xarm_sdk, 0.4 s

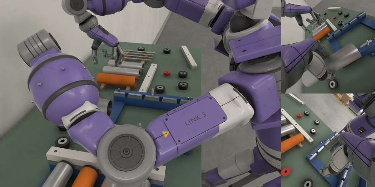R 524 -101 1005, 11 -2 -99, -95 -28 -10, 59, tips 15 10 124, 24 83 125, 6 84 125, -10 40 66. L 524 134 974, 0 0 -100, 1 100 0, 42, tips 14 -17 124, 22 -74 125, 4 -74 126, -12 -75 121. Base. Camera 236 656 1345, 18 -84 -51, -98 -21 1
right.set_servo_cartesian([524.0, -100.8, 1005.3, -174.3, -2.7, -73.7])
right.set_gripper_position(518)
right.move_thumb(15.1, 10.1, 124.4)
right.move_index(23.9, 83.3, 125.4)
right.move_middle(6.1, 83.9, 125.3)
right.move_ring(-10.0, 40.1, 66.2)
left.set_servo_cartesian([524.0, 133.9, 973.8, 180.0, -0.1, 179.7])
left.set_gripper_position(370)
left.move_thumb(14.3, -17.4, 124.1)
left.move_index(21.8, -73.9, 124.9)
left.move_middle(4.1, -74.5, 125.6)
left.move_ring(-12.1, -74.7, 121.4)
base.move(0.0, 0.0, 0.0)

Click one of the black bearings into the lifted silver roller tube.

right.set_servo_cartesian([539.0, -90.6, 977.6, -174.4, 0.4, -101.2])
right.set_gripper_position(521)
right.move_thumb(15.2, 9.7, 124.3)
right.move_index(23.8, 83.7, 125.6)
right.move_middle(6.1, 84.0, 125.3)
right.move_ring(-10.0, 40.2, 66.9)
left.set_servo_cartesian([523.8, 134.0, 974.4, 180.0, -0.1, 179.7])
left.set_gripper_position(236)
left.move_thumb(15.1, -41.3, 119.2)
left.move_index(21.4, -62.4, 122.4)
left.move_middle(4.2, -67.5, 124.2)
left.move_ring(-11.8, -70.7, 120.6)
base.move(0.0, -0.2, 0.0)
